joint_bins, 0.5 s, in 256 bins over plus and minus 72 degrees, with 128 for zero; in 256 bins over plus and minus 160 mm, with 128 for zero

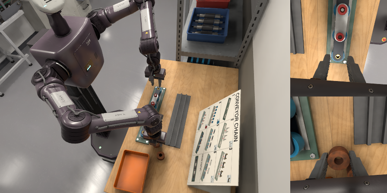R joints 97 35 -122 84 -62 8 48, 535 -228 35, 1 0 -100, 100 1 1, 41. L joints 109 27 -115 106 -70 11 78, 449 96 132, 0 0 -100, -100 -1 0, 34. Torso joints 799. Base. Camera 692 -545 944, -28 53 -80, 94 31 -12

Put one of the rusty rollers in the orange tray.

142 156 121 146 124 126 116 73 128 128 128 128 128 128 128 78 129 128 128 128
